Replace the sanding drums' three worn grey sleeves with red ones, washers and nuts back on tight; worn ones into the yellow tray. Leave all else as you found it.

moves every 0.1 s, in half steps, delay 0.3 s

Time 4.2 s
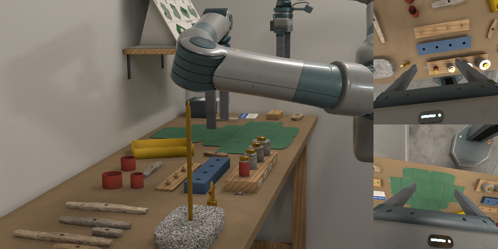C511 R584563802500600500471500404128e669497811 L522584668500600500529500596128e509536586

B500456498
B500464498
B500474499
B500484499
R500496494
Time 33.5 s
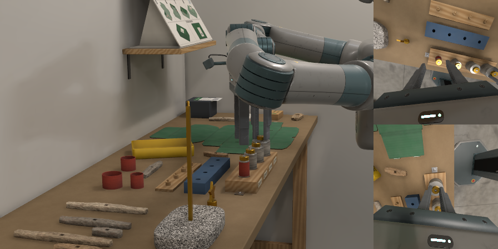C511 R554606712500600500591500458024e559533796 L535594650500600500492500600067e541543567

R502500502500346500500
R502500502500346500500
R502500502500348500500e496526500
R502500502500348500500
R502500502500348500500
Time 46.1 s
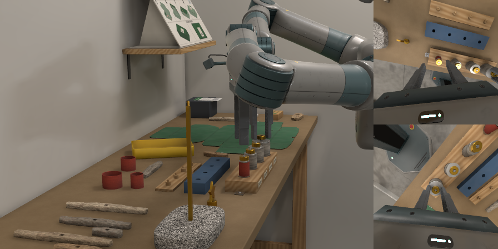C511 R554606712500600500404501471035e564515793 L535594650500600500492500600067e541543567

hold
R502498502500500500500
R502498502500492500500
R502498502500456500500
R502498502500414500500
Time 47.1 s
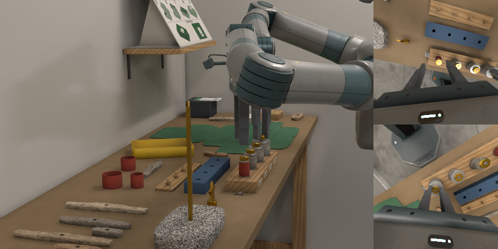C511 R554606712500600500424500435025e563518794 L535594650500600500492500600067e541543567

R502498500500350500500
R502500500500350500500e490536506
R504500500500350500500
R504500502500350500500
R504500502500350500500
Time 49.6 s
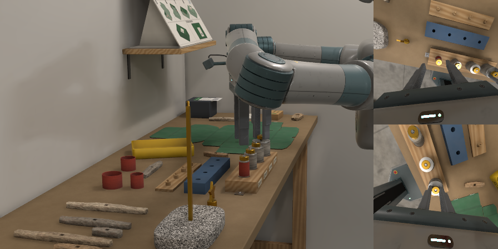C511 R554606712500600500424500564025e557548796 L535594650500600500492500600067e541543567

R504484500
hold
hold
R502496502
hold
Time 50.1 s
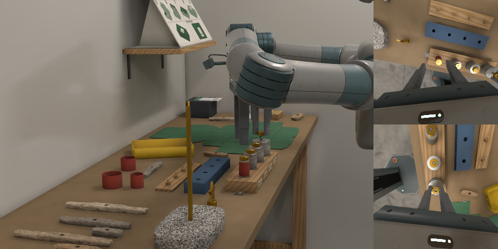C511 R554603712500600500413500548025e556548796 L535594650500600500492500600067e541543567

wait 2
R500490490
R495482476
R488482446
R478486419
R471492391
R466496377e469488381
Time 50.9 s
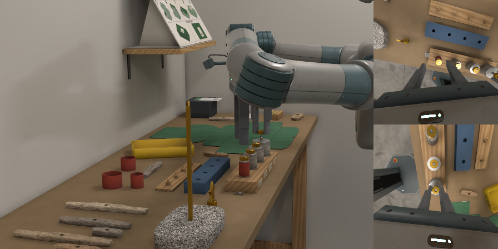C511 R553601710500600500413500549025e555546793 L535594650500600500492500600067e541543567

R467502381
R473510395
R482532425
R489556454
R497580480
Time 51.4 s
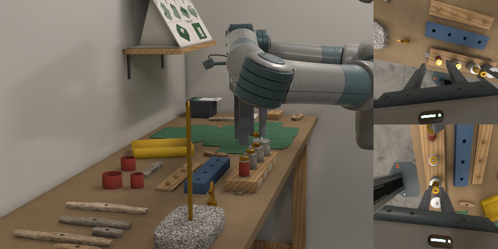C511 R547600690501600501413500549025e550545772 L535594650500600500492500600067e541543567

R502596496
R506596504
R508580506528500493510
R506552504
L504490506492500502500
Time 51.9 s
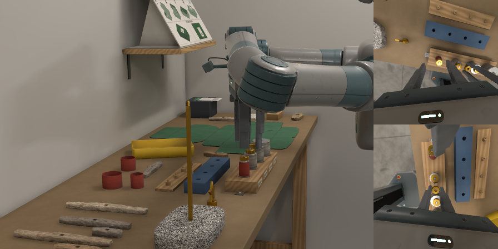C511 R545608682496599488413503549025e549553774 L535596649501600502492498600067e543545566

R506520506526498493500
hold
hold
L502492504
hold
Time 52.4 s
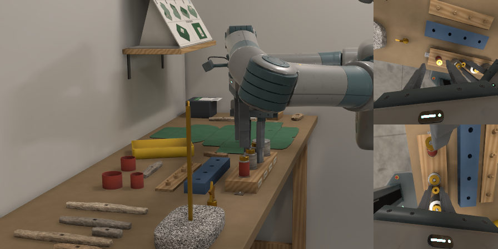C511 R545617681497599489413503549035e549558773 L535595649501600503492497600067e543545565

hold
hold
R504484504
R504464504
R502434502
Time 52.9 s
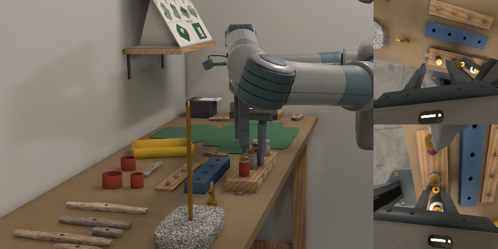C511 R545618682499600495413502549035e549557770 L535594650501600501492499600066e542544567

R502412502510498498503
R504404508e502426488
R507404520506498500508e506430506
R513420542 Le479494521
R520434567496500506509
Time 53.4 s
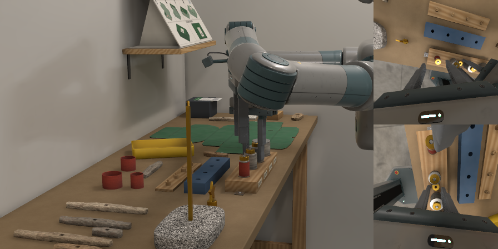C511 R546612683501600499413501549038e549552768 L534591650501600506492494599065e544543565

R527446593488500508500 L506536492
R531458609482500509507
R531468611
R531496609
R528520585
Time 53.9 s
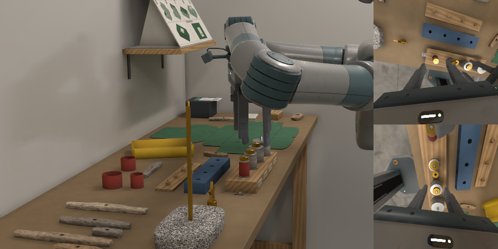C511 R549605692504599510413499549055e549545770 L534589651501600509492491599067e544542564

R520534557
R513540530
R508540516500500500503
hold
R504516504
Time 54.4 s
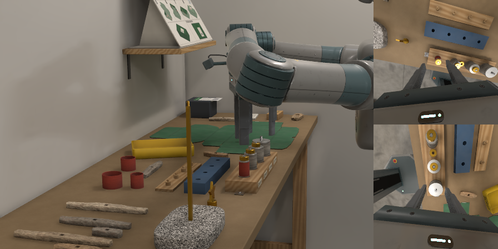C511 R554604711500600500413500549062e556549795 L535594650500600500492500600067e541542567

hold
hold
hold
hold
hold
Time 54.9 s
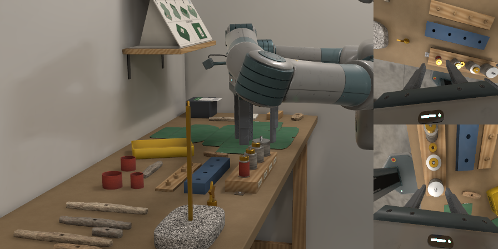C511 R554608712500600500413500549065e556551796 L535594650500600500492500600067e541542567

hold
R502498502498500500460
R502498502498500500460
R502498502500500500460
R502498500500500500490
R502492500500500500490
R502478500500500500490
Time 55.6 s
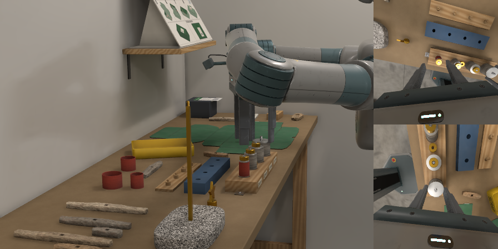C511 R554608712500600500413500549052e556551796 L535594650500600500492500600067e541542567

R502468502
R502464502
R504468502
hold
hold
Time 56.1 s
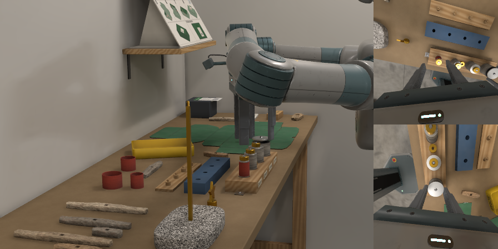C511 R554605712500600500413500549052e556549796 L535594650500600500492500600067e541542567

R502494500
hold
hold
hold
R504480504
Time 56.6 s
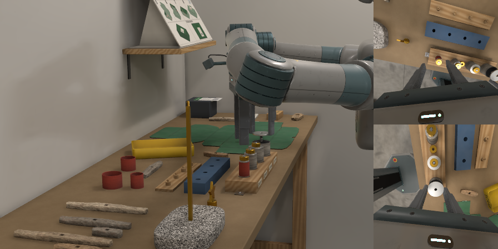C511 R554602712500600500413500549052e556548796 L535594650500600500492500600067e541542567

R506462512500502500500 L504498504
R513454536500508500500 L507498520
R522460567500516500500 L515498540
R531474599500522500500e551482596 L524500573
R538484623500528500500 L533500601
R544490637500530500500 L540500623
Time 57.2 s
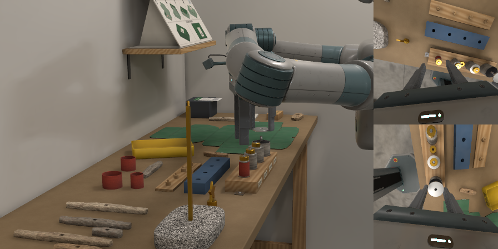C511 R554599713500600500413500549052e557545797 L535594650500600500492500600067e541542568

R546492643500532500500 L544500635e418472642
R548492645500532500500 L546500641e423468654
R548494645500534500500 L546502641e433468660
R548494643502534498500 L548502643e443470664
R546494641502532498500 L548502643
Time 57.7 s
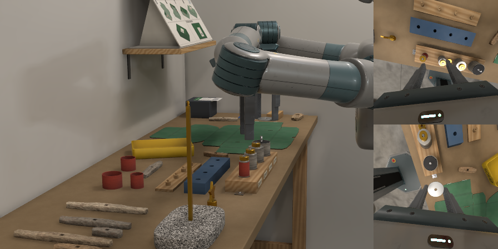C511 R561595735500600500423500563052e570543818 L540594668500600499492501600067e528538586

R542494627502530498500 L546502639
R537494611502526500500 L544504633
R530496585500520500500 L539518613
R520496561502514500500 L529534587
R513496536 L520544555e490522566
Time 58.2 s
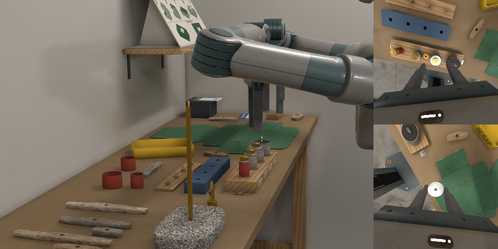C511 R569594762500600500438500579052e593545841 L548595695500600499492501600067e518532617

L511542528
L506530510
hold
hold
hold
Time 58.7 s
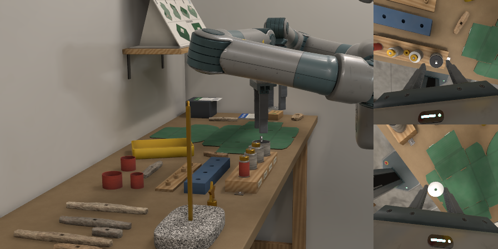C511 R573594775500600500446500584052e606547849 L554601712500600499492501600067e515534638

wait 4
R500498496 L500498496
R500498494
hold
L502498496
hold
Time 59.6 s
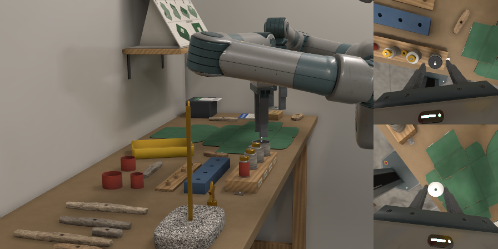C511 R573594775500600500446500584052e606547849 L554603712500600500492500600067e515535638

hold
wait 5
L500516498
L500532496
L500552496
L502562496
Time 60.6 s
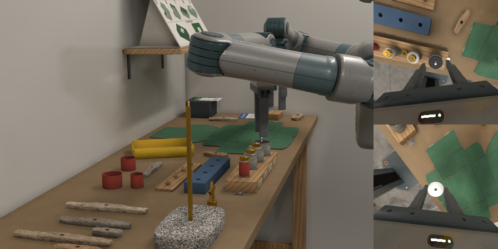C511 R573594774500600500446500584052e606546849 L554603712500600500492500600067e514535637

L502558498
L502548498
L502530498
hold
hold
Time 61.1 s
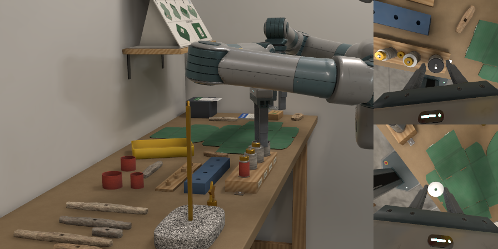C511 R573594774500600500446500584052e606546849 L554611712500600500492500600067e513541638

L502500498500500500497
hold
L502498498500500500497
hold
L500498498500500500497
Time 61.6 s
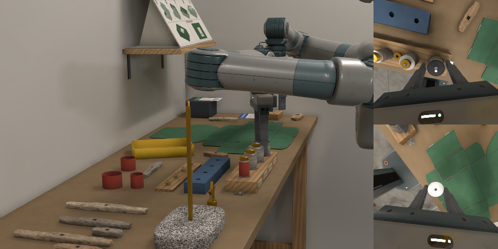C511 R573594774500600500446500584052e606546849 L554615712500600500492500600064e513544638

hold
L500498498500500500497
hold
L502498498502500500497
hold
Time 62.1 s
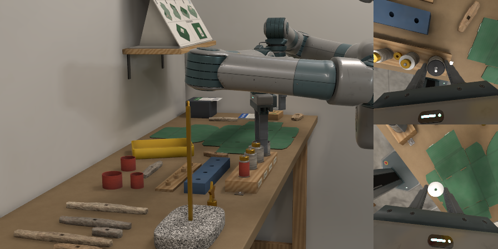C511 R573594774500600500446500584052e606546849 L554615712500600499492501600055e513544638

hold
L502498498500500500496
L502498498500500500509
hold
hold
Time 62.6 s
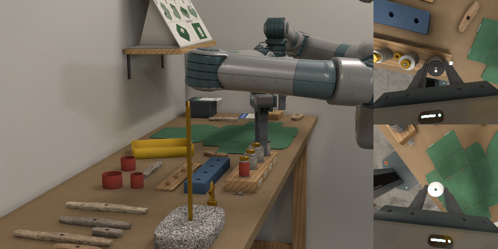C511 R573594774500600500446500584052e606546849 L554615712500600500492500600053e513544638

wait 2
L502484498
L500468498
L502450498e506464498
L502444498e506458494
L502446498
L502454498
L500468498
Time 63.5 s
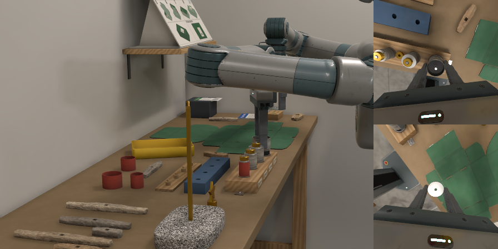C511 R573594774500600500446500584052e606547849 L554610712500600500492500600054e514540637

hold
hold
hold
hold
L502478498
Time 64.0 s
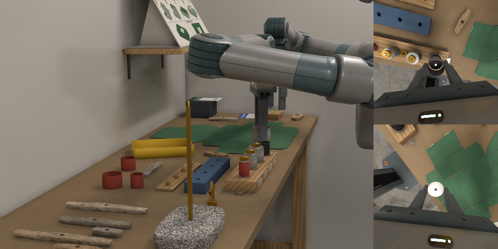C511 R573594774500600500446500584051e606547849 L554604712500600500492500600054e514536637

L500458498
L490438506500496500500
L476432515500494500500
L449450535500486500500
L420472552500480502500
L396492567500474502500e499504534
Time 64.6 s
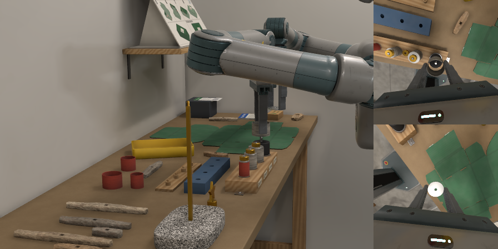C511 R573594774500600500446500584051e606547849 L553598712501600500491500600054e515532637

L382502575500472502500e499508544
L374504580500470502500
L372506582502470502500
L369506584502468502500
L369508584502468502500
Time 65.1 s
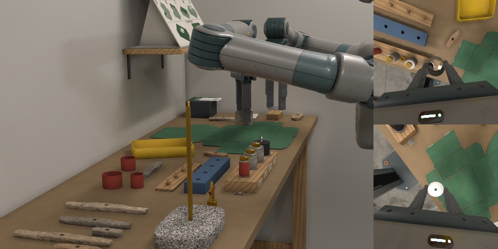C511 R573594774500600500446500584051e606547849 L539594722501600499480501598054e515531641

L367508584500468504500
L368510582500468504500
L372516580502470504500
L380528577502472504500
L404550559502478504500
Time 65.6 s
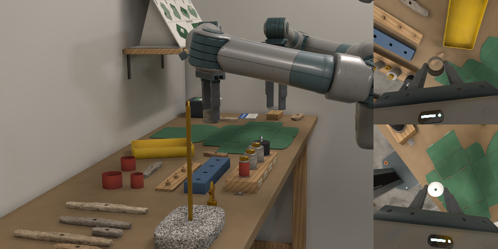C511 R573594774500600500446500584051e606546849 L512595740502600499458501591054e516534657

L435568540502484504500
L463570521
L484558510
L494538502
hold
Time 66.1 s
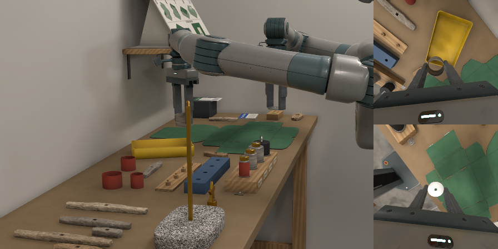C511 R573594774500600500446500584051e606546849 L493603752501600500444501583054e518541672

hold
hold
L502498498
hold
L502500498
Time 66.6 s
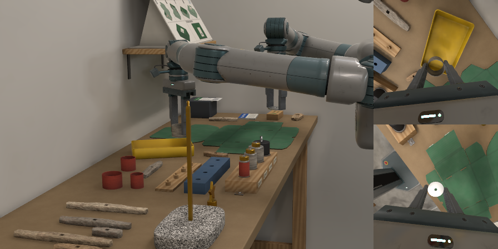C511 R573594774500600500446500584051e606546849 L491609753500600500443500583054e518544672

L504514498
L504534498
L504556498
L502568498
L502564496
L502552498500500500510
L502532498
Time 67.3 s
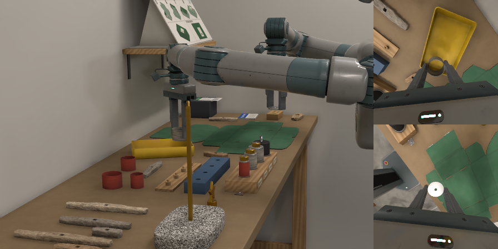C511 R573594774500600500446500584051e606546849 L491615753500600500444500583054e518548672

hold
L502504498
hold
hold
L502476498
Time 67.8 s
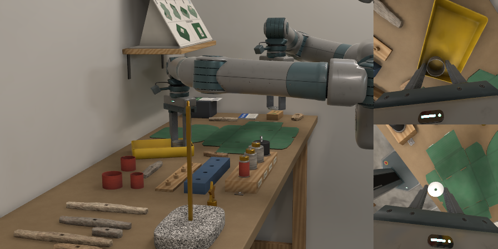C511 R573594774500600500446500584051e606546849 L491623753500600500443500583064e517552672

L502452498
L502412496
L500384490
L489370470
L476374441e499428462
L461398409
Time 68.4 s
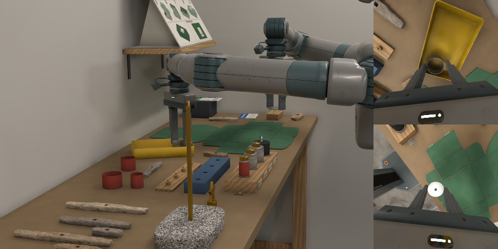C511 R573594774500600500446500584051e606546849 L492618753500600500444500583064e518549672

L449424380
L444444364
L438454356
L438458356
L438460354
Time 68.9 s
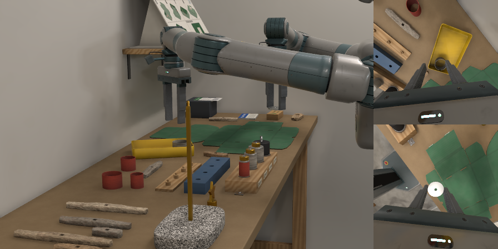C511 R573594774500600500446500584051e606546849 L487597742500600500444500583064e517536663

L438464354
L436472352
L434484352
L432498354500498500503
L430512356
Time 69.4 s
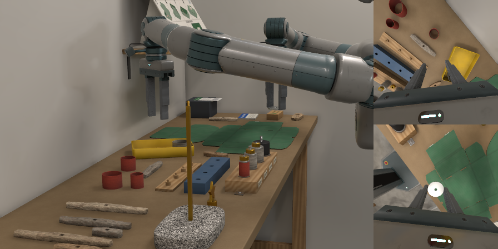C511 R573594774500600500446500584051e606547849 L473588713500600500444500583064e515533637

L430526358
L430538360498500500500
L430548364e506526448
L434560372
L439572384
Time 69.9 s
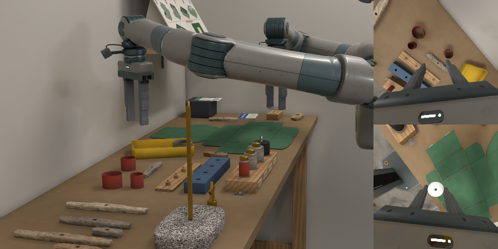C511 R573594774500600500446500584051e606547849 L461589689500600501443500582067e516535624

L455584411
L470592437
L485582466
L494564484
L500538494
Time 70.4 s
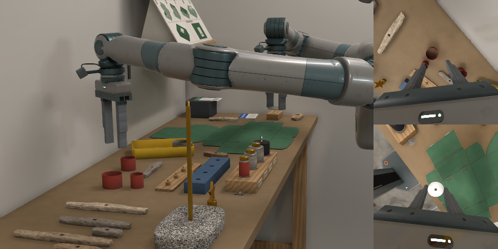C511 R573594774500600500446500584051e606547849 L449600665501600500443500582067e516541614

hold
L502506500
hold
hold
hold
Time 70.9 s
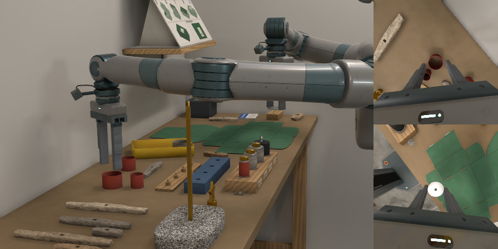C511 R573594774500600500446500584051e606547849 L446613661500600500443500582067e516548612

hold
hold
hold
L504498502
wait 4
L504510500
